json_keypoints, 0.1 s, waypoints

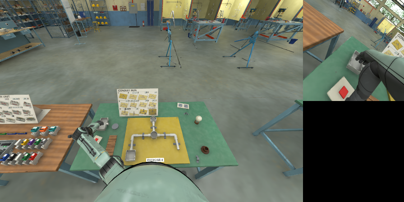R 550 498 47, 2 4 -100, 100 2 2, 115, tips 20 -27 139, 27 140 141, 5 140 141, -16 141 137. Base. Head 0 45. Camera 108 0 891, 71 0 -70, 0 -100 0
{"arm": {"points": [548.3, 493.2, 166.8, 482.8, 497.0, 45.7, 618.0, 499.9, 48.1], "thumb": [19.6, -27.0, 139.0], "index": [27.5, 139.6, 140.6], "middle": [5.0, 140.0, 141.4], "ring": [-16.0, 140.7, 136.9]}, "base": [0.0, 0.0, 0.000], "head": [-0.001, 0.784]}

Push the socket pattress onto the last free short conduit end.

{"arm": {"points": [551.6, 494.0, 164.6, 485.4, 497.7, 43.9, 620.5, 500.1, 45.5], "thumb": [19.6, -28.1, 138.8], "index": [27.5, 139.6, 140.4], "middle": [4.9, 140.1, 141.4], "ring": [-16.0, 140.7, 137.0]}, "base": [67.2, 0.0, -0.002], "head": [0.001, 0.788]}
